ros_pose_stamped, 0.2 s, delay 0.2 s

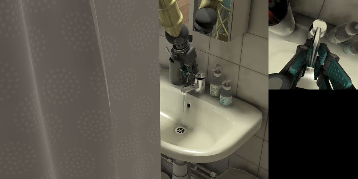R 819 -204 1023, 42 0 -91, 0 -100 0, 15. Camera -453 -1128 1956, 60 59 -54, 69 -73 -3
pose: {position: {x: 0.8192, y: -0.2043, z: 1.0229}, orientation: {x: -0.976, y: -0.002, z: -0.218, w: 0.002}}
gripper: {position: 0.0146}

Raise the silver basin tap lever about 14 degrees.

pose: {position: {x: 0.8219, y: -0.2031, z: 1.0286}, orientation: {x: -0.979, y: -0.001, z: -0.203, w: -0.001}}
gripper: {position: 0.0075}
